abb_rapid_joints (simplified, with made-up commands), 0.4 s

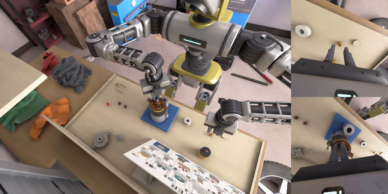R joints 93 27 -84 119 96 -95 44, 330 -51 1018, 0 0 -100, -75 66 0, 8. L joints 82 68 -99 135 -104 81 -104, 299 235 905, 0 0 -100, -14 99 0, 28. Torso joints 431. Base. Camera 628 167 1586, -40 -38 -83, -55 83 -11
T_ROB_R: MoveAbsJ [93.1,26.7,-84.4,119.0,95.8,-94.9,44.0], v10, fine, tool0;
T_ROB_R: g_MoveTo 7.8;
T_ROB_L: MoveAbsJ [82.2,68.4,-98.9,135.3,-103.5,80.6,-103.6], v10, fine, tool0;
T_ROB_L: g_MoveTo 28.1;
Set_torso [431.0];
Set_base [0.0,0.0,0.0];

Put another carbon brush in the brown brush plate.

T_ROB_R: MoveAbsJ [92.9,26.6,-84.6,119.3,95.6,-94.7,44.2], v10, fine, tool0;
T_ROB_R: g_MoveTo 22.8;
